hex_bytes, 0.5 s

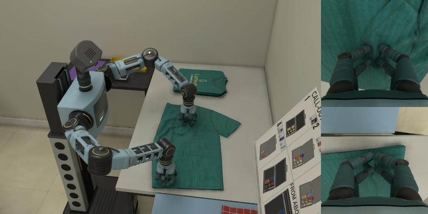R -5 1248 1042, 0 100 0, -99 0 15, 0, tips 19 -10 128, 19 6 127, -19 8 127, -19 -8 127. L 126 1250 1472, 0 100 0, -99 0 15, 15, tips 19 16 131, 19 -15 130, -19 -15 130, -19 15 131. Base. Camera 1270, -2 61 79, 100 3 0

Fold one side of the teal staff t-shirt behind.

800800800800800800FEC8008817BE80076978680075278280089E781800800800800800800FFF8006C97648009DE6F38009E46E98006296EA800800800
